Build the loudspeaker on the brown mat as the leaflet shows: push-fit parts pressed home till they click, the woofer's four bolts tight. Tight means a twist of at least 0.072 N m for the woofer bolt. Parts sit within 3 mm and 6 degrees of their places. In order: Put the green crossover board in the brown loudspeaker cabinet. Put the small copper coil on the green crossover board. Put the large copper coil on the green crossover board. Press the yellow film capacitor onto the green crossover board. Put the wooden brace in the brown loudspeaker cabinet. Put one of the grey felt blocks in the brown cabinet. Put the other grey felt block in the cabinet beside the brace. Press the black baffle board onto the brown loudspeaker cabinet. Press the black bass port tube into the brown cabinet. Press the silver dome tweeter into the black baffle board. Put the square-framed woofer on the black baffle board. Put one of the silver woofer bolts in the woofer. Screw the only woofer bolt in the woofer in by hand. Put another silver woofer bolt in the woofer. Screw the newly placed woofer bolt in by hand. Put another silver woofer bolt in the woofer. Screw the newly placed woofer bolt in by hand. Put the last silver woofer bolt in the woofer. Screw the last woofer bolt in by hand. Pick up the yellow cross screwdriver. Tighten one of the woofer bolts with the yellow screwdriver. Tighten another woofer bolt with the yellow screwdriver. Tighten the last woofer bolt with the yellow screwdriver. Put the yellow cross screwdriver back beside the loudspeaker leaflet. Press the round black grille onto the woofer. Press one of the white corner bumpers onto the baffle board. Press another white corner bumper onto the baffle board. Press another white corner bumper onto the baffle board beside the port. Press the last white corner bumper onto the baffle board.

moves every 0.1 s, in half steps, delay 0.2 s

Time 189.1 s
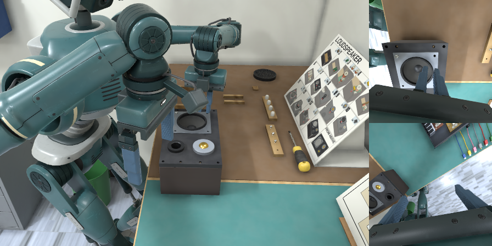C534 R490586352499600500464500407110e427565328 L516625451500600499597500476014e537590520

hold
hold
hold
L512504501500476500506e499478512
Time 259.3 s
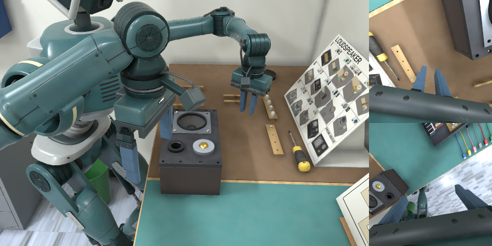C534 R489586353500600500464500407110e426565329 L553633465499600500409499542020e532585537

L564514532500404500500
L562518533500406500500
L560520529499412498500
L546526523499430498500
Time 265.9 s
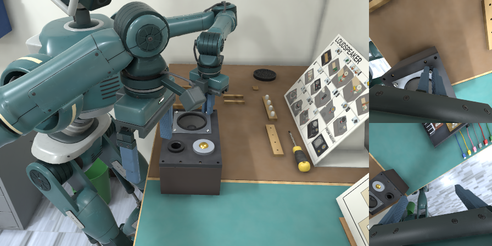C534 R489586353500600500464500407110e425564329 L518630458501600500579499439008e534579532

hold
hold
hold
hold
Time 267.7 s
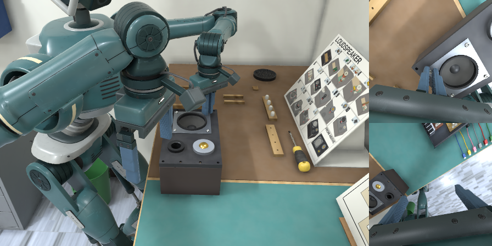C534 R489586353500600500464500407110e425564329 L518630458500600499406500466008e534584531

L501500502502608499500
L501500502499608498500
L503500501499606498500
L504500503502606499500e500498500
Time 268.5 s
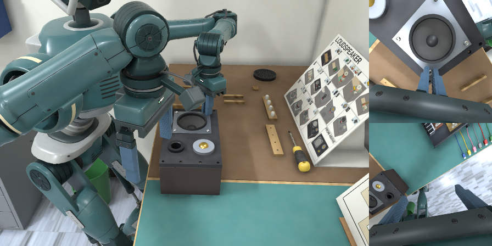C534 R489586353500600500464500407110e425564329 L518631458500600500470500595008e534586531

L504498500502608499500
L504498500499608498500
L504498500499606498500
L504498500499606498500e499498498
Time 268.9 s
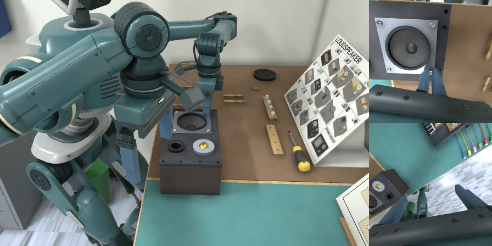C534 R489586353500600500464500407110e425564329 L518631458500600500548500588008e534588530

L504498498501606497500
L504498498501608497500
L504498498499600498500
L504498498499562498500
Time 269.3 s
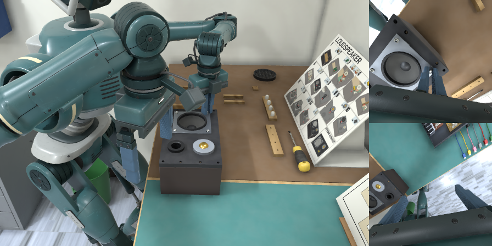C534 R489586353500600500464500407110e425564329 L518631459500600500593500536008e534588530

L504498498499516498514
L502498499500458500505
L500500500500412500500e501488502
L499500498500394500500
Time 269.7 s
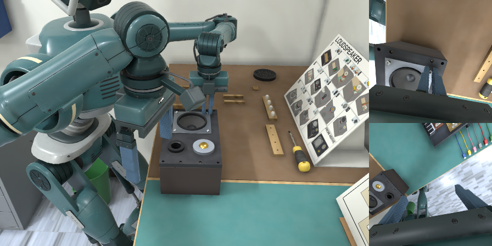C534 R489586353500600500464500407110e425564329 L518630458501600500600499505016e534589530

L500500500498392501500
L500500500498390501500
L500500500500390500500
L500500500500392500500
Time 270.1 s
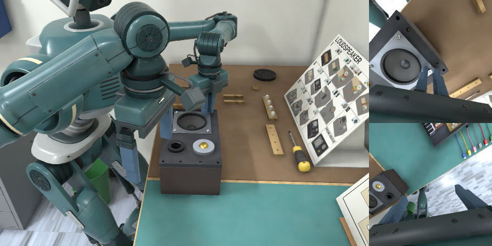C534 R489586353500600500464500407110e425564329 L518630458500600500567500574013e534587531

L500500500500390500500
L500500500500390500500e500490500
L500500500498392501500
L500500500498392501500
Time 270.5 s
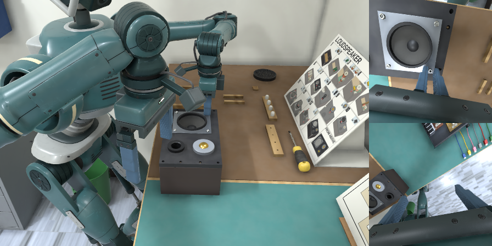C534 R489586353500600500464500407110e425564329 L518630458501600501481500598013e534586530

L500502500500390500500
L500500500500390500500
L500500500498392501500e498492501
L500500500498390501500
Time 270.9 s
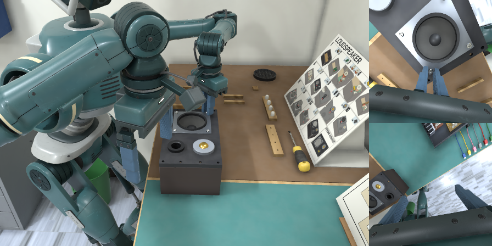C534 R489586353500600500464500407110e425564329 L518631458501600500421500562013e534585531

L500500500500390500500
L500500500500390500500
L500500500498392501500e498488505
L500500500498392501500
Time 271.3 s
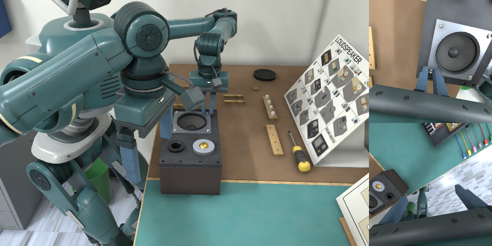C534 R489586353500600500464500407110e425564329 L518631458501600500401501484013e534584531

L500500500500392500500
L500500500500390500500
L500500500500390500500
L500500500500390500500
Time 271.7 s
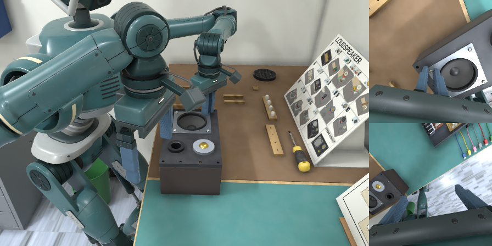C534 R489586353500600500464500407110e425564329 L518631458501600500453500412013e534582531

L500502500498390501500e498492501
L500502500498390501500
L500500500500390500500
L500500500501392502500
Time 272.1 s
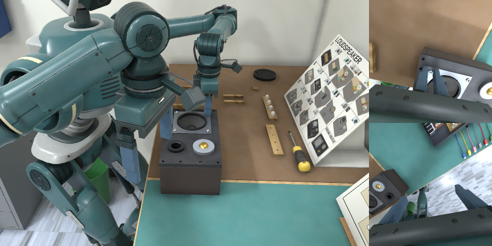C534 R489586353500600500464500407110e425564329 L518631458501600499524499403013e534581532

L500500500501400502500e499488498
L500500500500436500500
hold
L500500500500496500500
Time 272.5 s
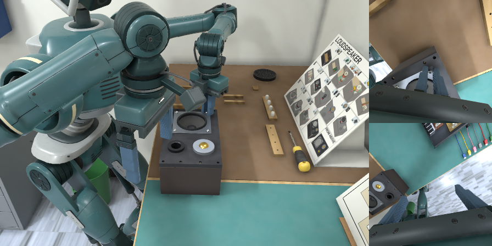C534 R489586353500600500464500407110e425564329 L518631458501600500585499447013e534579531

hold
hold
L500500500500500500487
hold
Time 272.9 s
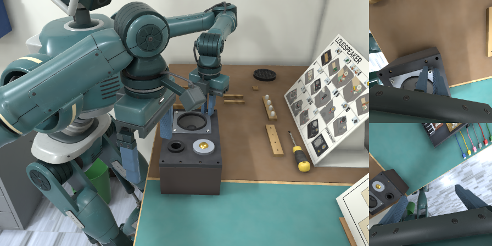C534 R489586353500600500464500407110e425564329 L518631458501600500586499449013e534579531

hold
hold
L502500499500526500500
L502500499500570500500
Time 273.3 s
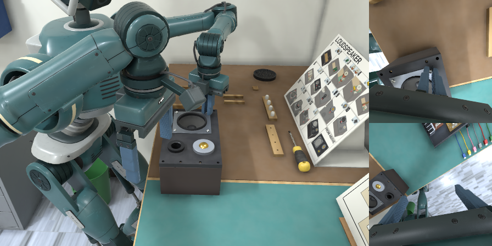C534 R489586353500600500464500407110e425564329 L518631458501600500585500447008e534579531

L502500499500600500500
L502500499500606500500
L500500500500608500500
L500500500500610500500e500502500
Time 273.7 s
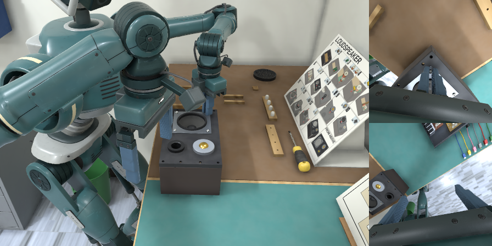C534 R489586353500600500464500407110e425564329 L518631458500600500538500408008e534581531

L500500500500610500500
L501500502500610500500
L501500502500610500500
L501500502500610500500
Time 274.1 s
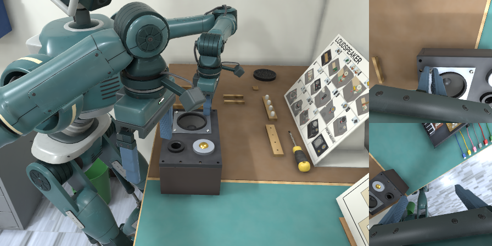C534 R489586353500600500464500407110e425564329 L518631458500600500458500409008e534582531

L501500502500608500500
L501500502500610500500e500502500
L501500502502610499500
L501500502501610497500
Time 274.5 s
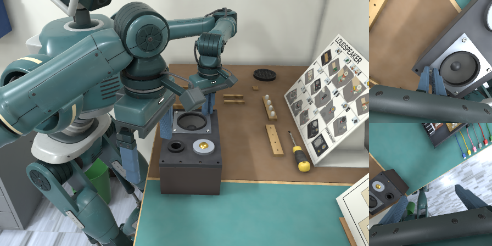C534 R489586353500600500464500407110e425564329 L518631458500600500402500479008e534584531

L502500504500610500500
L504500503500610500500
L504498503502608499500e500498500
L504498503501610497500
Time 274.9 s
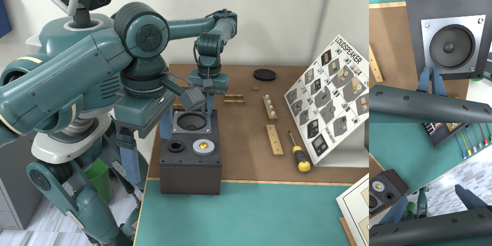C534 R489586353500600500464500407110e425564329 L518631458500600500418500558008e534586531

L504498503501608497500
L504498503502608499500
L503498501502610499500
L503498501501610497500
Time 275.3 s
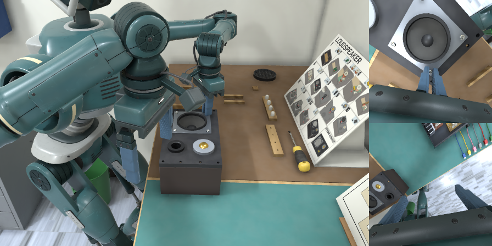C534 R489586353500600500464500407110e425564329 L518631458500600500476500597008e534586530

L503498501501610497500e502500499
L504498500502608499500
L504498500500608500500
L504498500499608498500
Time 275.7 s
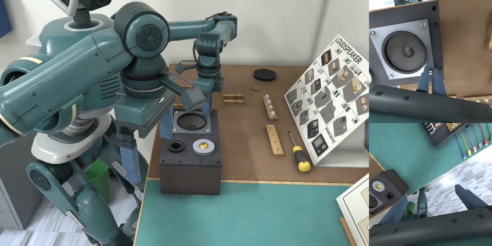C534 R489586353500600500464500407110e425564329 L518631458500600501563499578008e534587530

L503498501499610498500e499496498
L503498501501610497500
L502498499501584497500
L502498499500542500500
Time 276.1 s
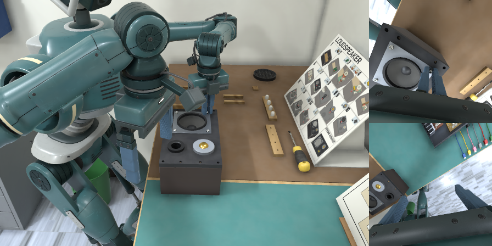C534 R489586353500600500464500407110e425564329 L518631458501600500600499509008e534588530

L502498499500486500515
L502498499499432498505
L500500500500400500500
L500500500500392500500
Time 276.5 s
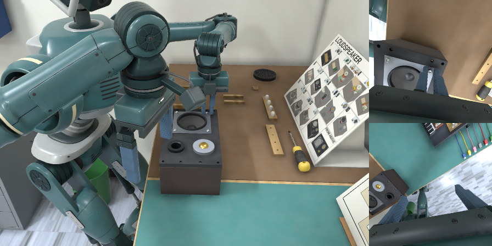C534 R489586353500600500464500407110e425564329 L518631458501600500595499531013e534588530

L500500500500390500500
L500500500500390500500e501492502
L500500500498392501500
L500500500498390501500
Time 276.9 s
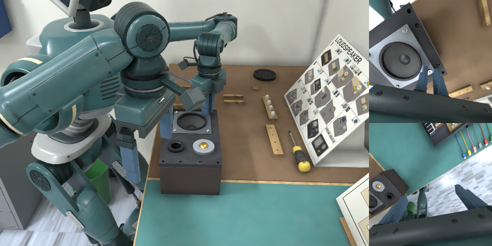C534 R489586353500600500464500407110e425564329 L518631458501600501551499586013e534587530

L500500500500390500500
L500500500500392500500e499488498
L500500500500392500500
L500500500498390501500
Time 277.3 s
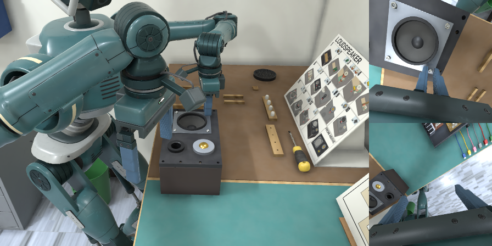C534 R489586353500600500464500407110e425564329 L518631458501600501462500593013e534586530

L500500500498390501500
L498500501500392500500
L498498501500392500500
L500498500500390500500
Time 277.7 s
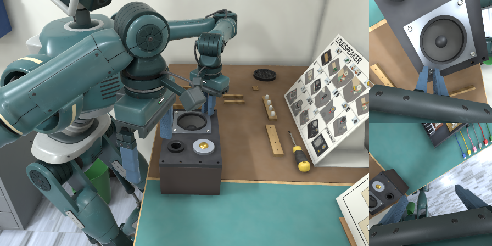C534 R489586353500600500464500407110e425564329 L518631458500600501406500535013e534585531

L500500500500390500500e499486503
L500500500500390500500
L500500500500392500500
L500500500500392500500
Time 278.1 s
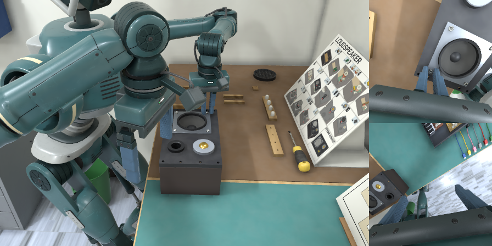C534 R489586353500600500464500407110e425564329 L518631458500600501407500464013e534583531

L500500500500390500500
L500500500500390500500
L500500500500392500500
L500500500500390500500
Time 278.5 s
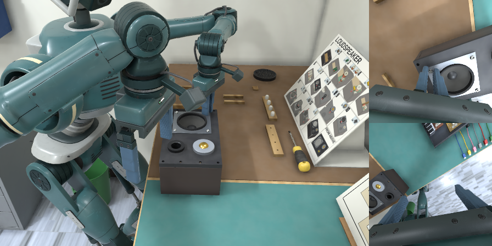C534 R489586353500600500464500407110e425564329 L518630458500600500472500404013e534582531

L500500500499390498500e498484501
L500500500499392498500
L500498500500392500500
L500500500498390501500
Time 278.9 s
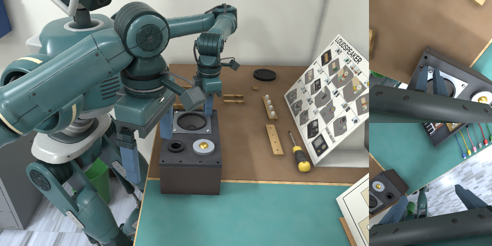C534 R489586353500600500464500407110e425564329 L518630458501600500542500409013e534580531

L502500499498414501500
L500500500500458500500
hold
L500500500
